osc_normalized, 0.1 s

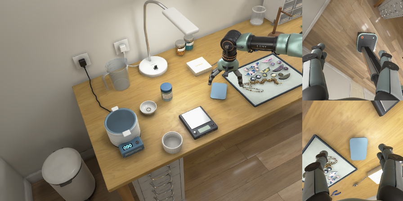R 375 -632 115, 1 -1 -100, 100 9 0, 126, tips 0 -72 146, 12 70 147, -12 70 147. L 313 325 448, 0 0 -100, 0 -100 0, 126, tips 0 75 145, 12 -74 147, -12 -74 147. Camera 309 270 978, 31 -60 -74, -93 -35 -12

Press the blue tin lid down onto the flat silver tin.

[-0.021, 0.029, 0.033, 0.000, 0.000, 0.000, -1.00, 0.000, 0.000, 0.000, 0.000, 0.000, 0.000, 0.000, 0.000, 0.000, 0.000, 0.000, 0.000, 0.000, 0.000, 0.000, -1.00, 0.000, 0.000, 0.000, 0.000, 0.000, 0.000, 0.000, 0.000, 0.000]
